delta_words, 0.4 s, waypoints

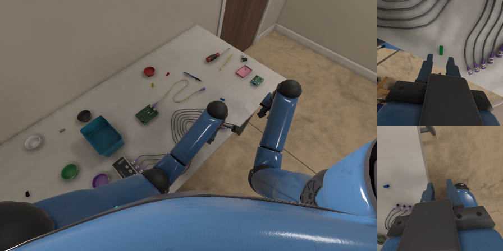R 363 703 439, 7 98 19, 74 8 -66, 30. L 100 745 333, 0 100 0, 43 0 90, 33. Base. Head -6 62. Camera 802, 0 88 47, 100 0 0

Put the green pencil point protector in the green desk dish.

R right 0 L left 1 down 44 away 3 tipaway 0 B500500500 E501500
